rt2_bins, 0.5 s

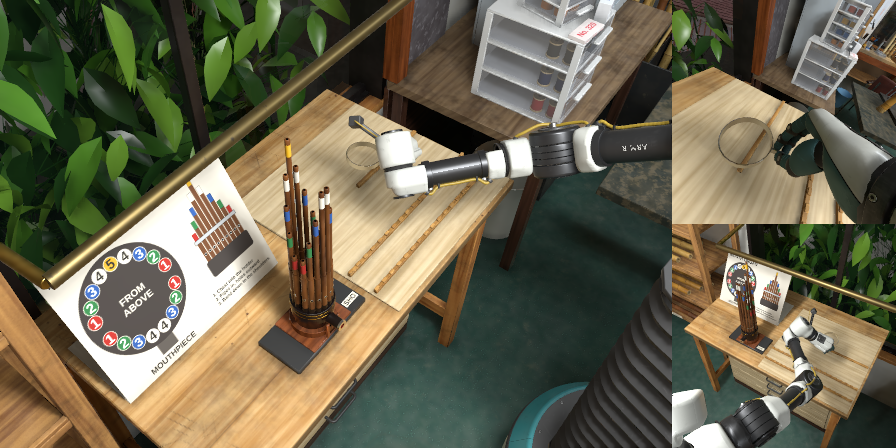R 265 -748 99, 8 -32 -94, -90 -42 7, 0, tips 15 39 124, 23 53 125, 6 53 125, -10 42 56, -22 42 51. Base. Camera 925 104 1136, -34 -55 -76, -85 52 0

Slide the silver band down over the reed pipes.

0 128 128 128 128 128 128 255 128 128 128 128 128 128 128 128 128 128 128 128 128 128 128 69 134 134
